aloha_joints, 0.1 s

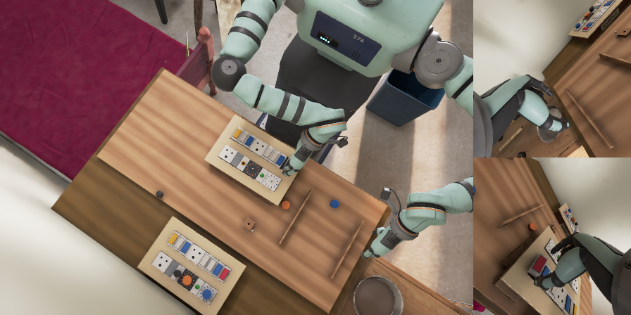R joints 93 16 -80 102 98 -131 145, 423 62 105, 1 -24 -97, 100 2 1, 36, tips 13 6 104, 13 73 105, 5 37 62. L joints 69 92 -63 114 88 -64 65, 512 351 170, 1 0 -100, -100 1 -1, 36, tips 13 -6 104, 13 -73 105, 5 -37 63. Torso joints 255. Base. Camera 708 57 1107, -20 -13 -97, -55 83 0
[1.206, 1.610, -1.099, 1.981, 1.534, -1.118, 1.141, 0.45, 0.013, -0.006, 0.104, 0.013, -0.073, 0.105, 0.005, -0.037, 0.063, 1.621, 0.276, -1.400, 1.779, 1.704, -2.287, 2.522, 0.45, 0.013, 0.006, 0.104, 0.013, 0.073, 0.105, 0.005, 0.037, 0.062, 0.255, 0.000, 0.000, 0.000]

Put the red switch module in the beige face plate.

[1.206, 1.609, -1.099, 1.981, 1.534, -1.119, 1.142, 0.45, 0.013, -0.006, 0.104, 0.013, -0.073, 0.105, 0.005, -0.036, 0.063, 1.615, 0.274, -1.402, 1.777, 1.696, -2.283, 2.519, 0.45, 0.013, 0.006, 0.104, 0.013, 0.073, 0.105, 0.005, 0.037, 0.062, 0.255, 0.000, 0.000, 0.000]
